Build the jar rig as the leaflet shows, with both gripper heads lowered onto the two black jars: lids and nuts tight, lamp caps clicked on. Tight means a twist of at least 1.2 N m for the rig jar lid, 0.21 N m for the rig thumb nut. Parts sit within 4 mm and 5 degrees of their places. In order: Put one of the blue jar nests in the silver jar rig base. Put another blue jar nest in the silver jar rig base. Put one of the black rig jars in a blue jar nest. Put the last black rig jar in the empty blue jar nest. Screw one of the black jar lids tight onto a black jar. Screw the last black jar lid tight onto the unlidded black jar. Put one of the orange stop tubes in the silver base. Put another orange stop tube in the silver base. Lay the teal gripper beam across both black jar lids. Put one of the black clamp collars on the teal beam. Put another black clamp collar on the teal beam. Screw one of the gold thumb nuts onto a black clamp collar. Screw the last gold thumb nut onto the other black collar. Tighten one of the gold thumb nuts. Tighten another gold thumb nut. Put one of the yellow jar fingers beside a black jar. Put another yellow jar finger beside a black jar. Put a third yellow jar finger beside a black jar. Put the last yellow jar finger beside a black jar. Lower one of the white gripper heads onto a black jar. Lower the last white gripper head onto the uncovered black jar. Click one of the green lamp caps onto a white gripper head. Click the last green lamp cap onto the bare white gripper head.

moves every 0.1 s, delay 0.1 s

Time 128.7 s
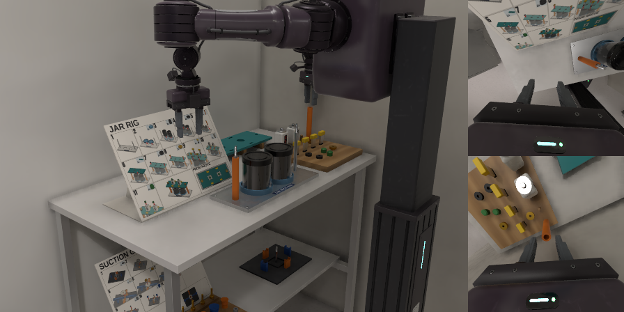C519 R582626769500600500454500589038e608529702 L469606593500600500588500548046e470524521

R501521497
R501516497
R501508498
hold
hold
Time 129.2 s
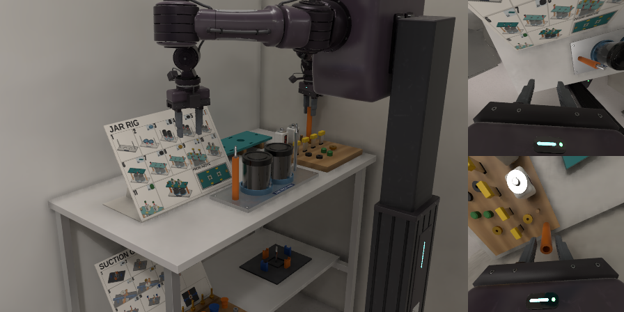C519 R581637769501600500454501589038e604537701 L469606593500600500588500548046e470524521

hold
R501499498500500500469
hold
hold
R501498497
hold
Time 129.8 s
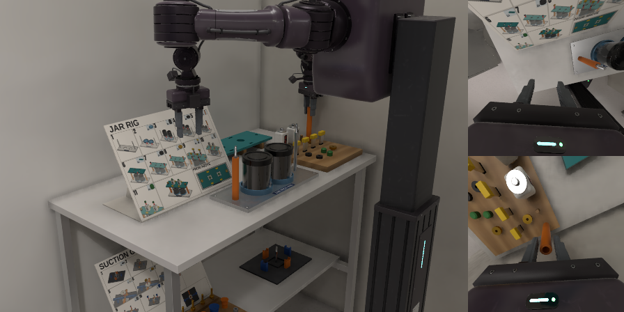C519 R581637769501600499454501589024e604537700 L469606593500600500588500548046e470524521

hold
R501494498
R501487498
R500476494
R498465486
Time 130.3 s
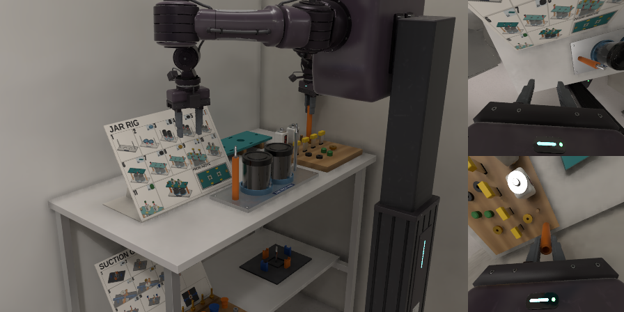C519 R581636769501600500454501589020e605535701 L469606593500600500588500548046e470524521

R495461475
R492464463e535477501
R490468457
R489471456
R488473455
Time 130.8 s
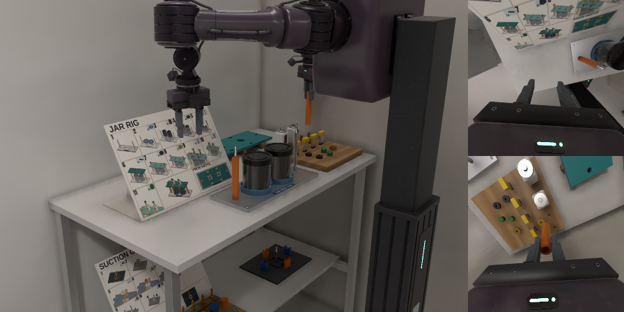C519 R578617755500600500454500589020e624520701 L469606593500600500588500548046e470524521

R487476453
R488478452e513490496
R488480451e508491497
R488482450e504494498
R487484450e500494499
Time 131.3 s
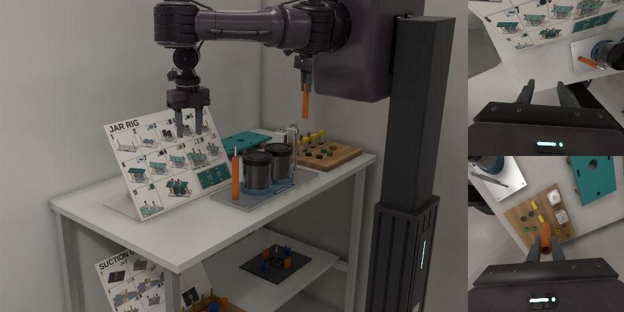C519 R570604730500600500454500589020e635515699 L469606593500600500588500548046e470524521

R487485450
R487484451e493490500
R487484450e489483499
R487484450e484479498
R488485451e483483499
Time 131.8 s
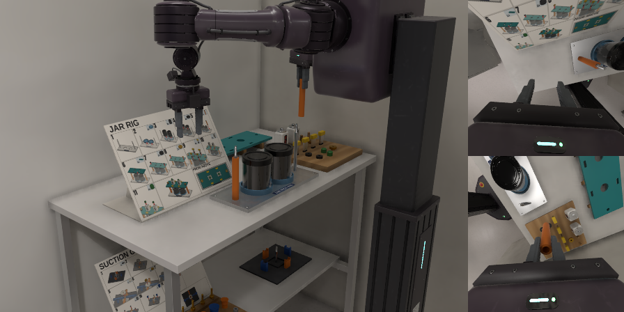C519 R562595703500600500454500589020e634510698 L469606593500600500588500548046e470524521

R488485453e480480497
R491491462e481482497
R495501477e486492499
R497506490
R500504497
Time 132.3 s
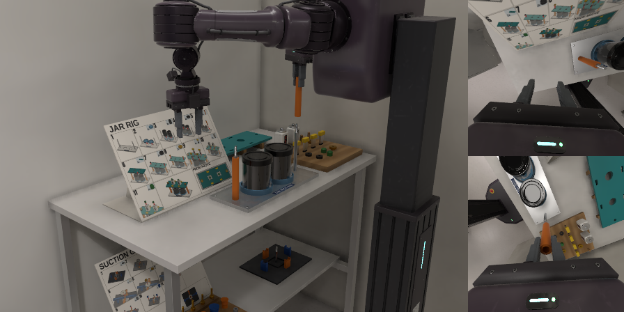C519 R556590682501600500454500589020e626502697 L468606593500600500588500548046e470524521

hold
hold
hold
hold
hold
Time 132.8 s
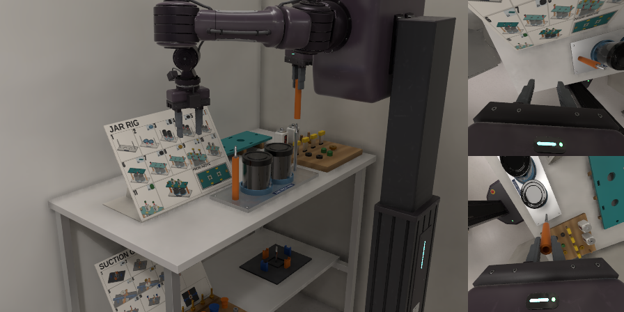C519 R556591681501600500454501589020e625502697 L469606593500600500588500548046e470524521

R501500501
hold
hold
hold
hold
hold
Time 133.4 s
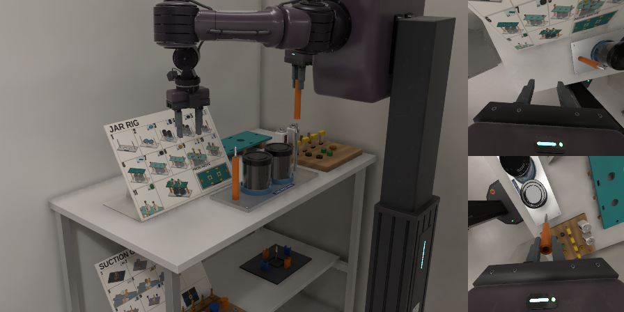C519 R556591681501600500454501589020e625502697 L469606593500600500588500548046e470524521

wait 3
R501504499
R501509499
R501509499
R501508499
R501507499
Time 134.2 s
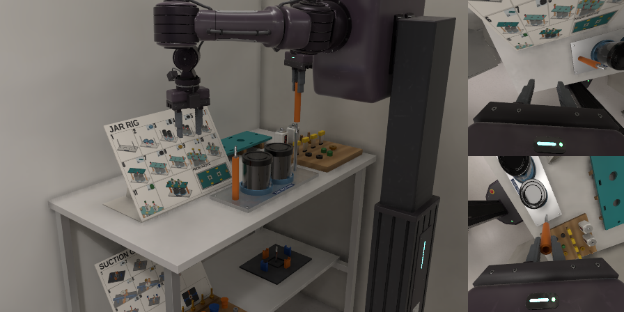C519 R556594681501600500454501589020e624503698 L469606593500600500588500548046e470524521

R501506500
hold
R501500499
hold
hold
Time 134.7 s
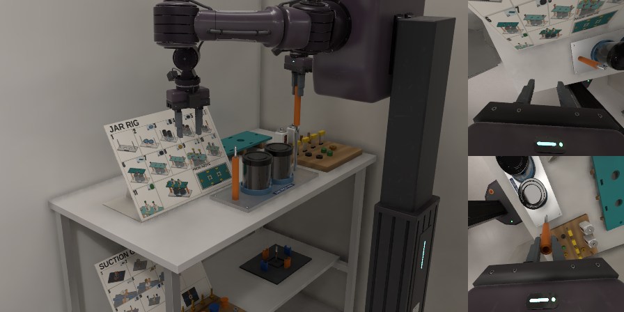C519 R556597681501600500454501589020e624504698 L469606593500600500588500548046e470524521

R501505499
R502511499
R502516500
R501519500
R501524500
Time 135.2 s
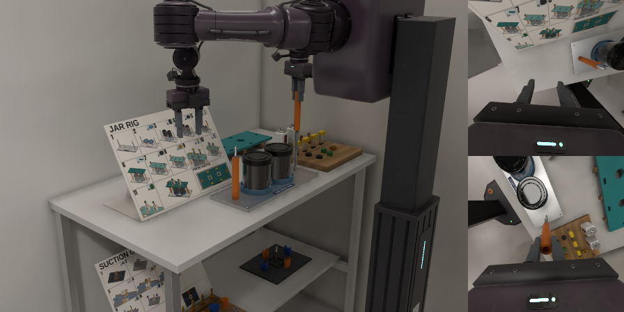C519 R556603681501600500454501589020e623506699 L469606593500600500588500548046e470524521

R501529500
R501536499e491522506
R501541499e490532506
R501543500501500501500e489530504
R501541500e492528503
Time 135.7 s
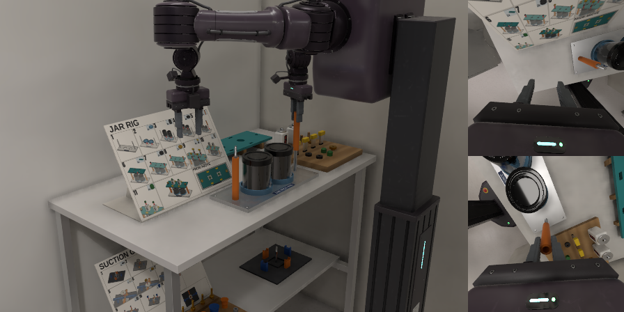C519 R556620681501600500454501589020e618517701 L469606593500600500588500548046e470524521

R501536499e494526502
R501530499
R501520499
R501511500
hold
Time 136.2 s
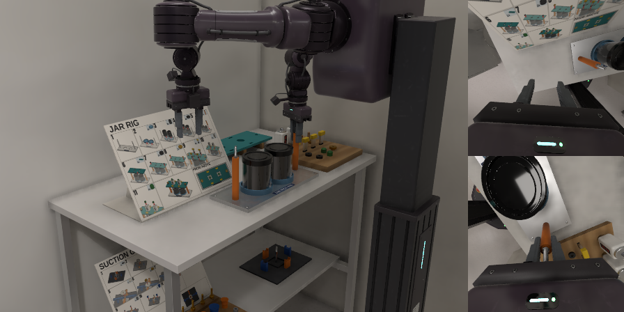C519 R556639681500600500454500589020e614528702 L469606593500600500588500548046e470524521

R501500499
hold
hold
R501500500500500500514
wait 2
R501499499
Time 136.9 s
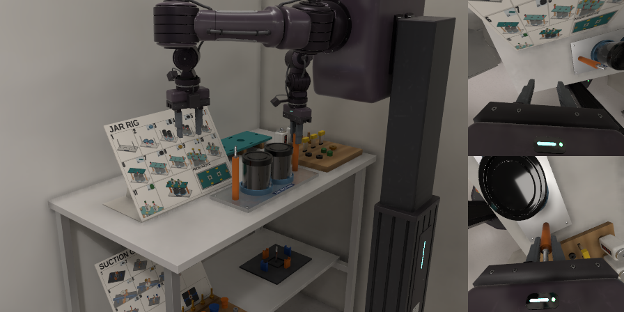C519 R556640681500600500454500589021e614529702 L469606593500600500588500548046e470524521

hold
hold
R501496500
R501491500
R501482499
